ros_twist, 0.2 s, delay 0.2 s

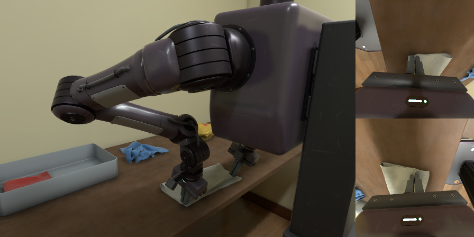R 271 -241 822, 30 16 -94, -95 -3 -31, 2. L 269 43 822, 31 -16 -94, 95 3 31, 2. Base. Camera -203 531 1271, 70 -67 -25, -68 -73 2

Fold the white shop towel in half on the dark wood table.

right_twist: {linear: {x: 0.015, y: -0.001, z: 0.007}, angular: {x: 0.00, y: 0.00, z: 0.00}}
right_gripper: {position: 0.018}
left_twist: {linear: {x: 0.015, y: 0.002, z: 0.004}, angular: {x: 0.00, y: 0.00, z: 0.00}}
left_gripper: {position: 0.018}
cmd_vel: {linear: {x: 0.000, y: 0.000}, angular: {z: 0.00}}
